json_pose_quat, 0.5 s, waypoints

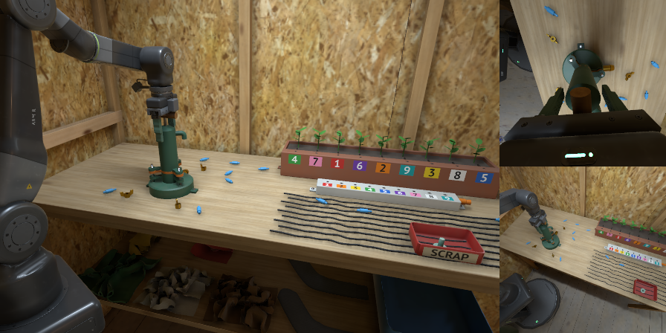R 537 129 1053, 1 0 -100, 89 46 1, 72. Base. Camera -8 -716 1341, 69 62 -38, 67 -74 0
{"arm": {"position": [0.537, 0.129, 1.053], "rotation": [0.003, 0.520, 0.854, 0.001], "gripper": 0.072}, "base": [0.000, 0.000, 0.000]}

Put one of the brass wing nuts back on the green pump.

{"arm": {"position": [0.536, 0.129, 1.067], "rotation": [0.004, 0.519, 0.854, 0.001], "gripper": 0.079}}
